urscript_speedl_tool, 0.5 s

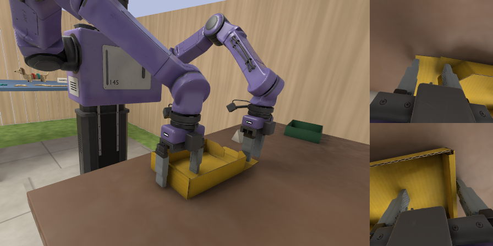R 9 240 392, -1 100 -1, -76 -1 -65, 93. L 226 225 509, 1 100 -1, -76 0 -65, 46. Base. Camera 254, 3 27 96, 100 -10 0

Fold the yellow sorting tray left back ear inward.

speedl(in_tool([0.000, 0.000, 0.000, 0.00, 0.00, 0.00]), a=5) # right
rq_move(0) # right
speedl(in_tool([-0.010, 0.113, -0.012, 0.00, 0.00, 0.00]), a=5) # left
rq_move(129) # left
set_base([0.000, 0.000, 0.000])
